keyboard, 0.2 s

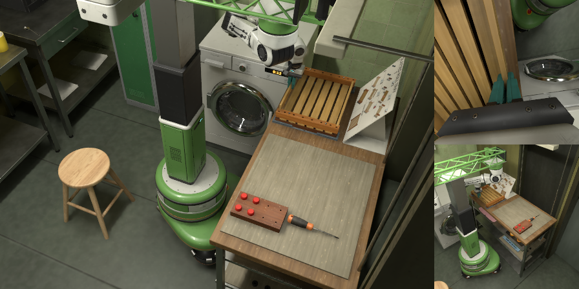R 363 1369 1670, 0 100 0, -91 0 41, 9. Base. Camera 2311, -1 73 68, 100 1 0

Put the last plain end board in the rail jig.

> f6 x9
